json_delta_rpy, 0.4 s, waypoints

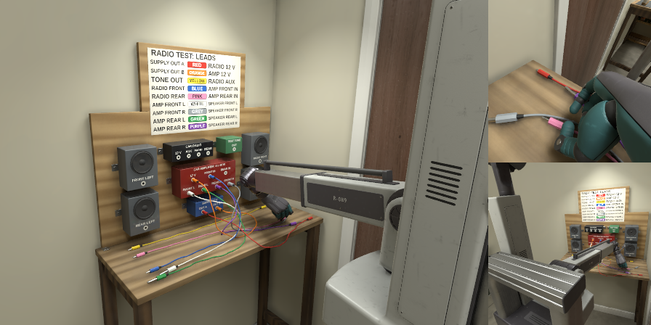R 735 -164 877, 26 -40 -88, -90 -43 -7, 1, tips 18 33 103, 18 62 104, 6 36 86, -8 31 78, -18 32 70. Base. Camera -273 644 1419, 83 -50 -24, -51 -86 2

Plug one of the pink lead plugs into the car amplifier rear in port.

{"arm": {"position": {"x": 9.0, "y": -9.7, "z": -25.2}, "rotation": {"roll": -0.1, "pitch": -0.1, "yaw": 0.9}, "thumb": {"thumb_x": 0.0, "thumb_y": -0.4, "thumb_z": 0.9}, "index": {"index_x": -0.1, "index_y": 0.8, "index_z": 0.6}, "middle": {"middle_x": 0.0, "middle_y": 0.0, "middle_z": 0.8}, "ring": {"ring_x": -1.0, "ring_y": 0.0, "ring_z": -0.1}, "little": {"little_x": -0.4, "little_y": 0.5, "little_z": 1.0}}}
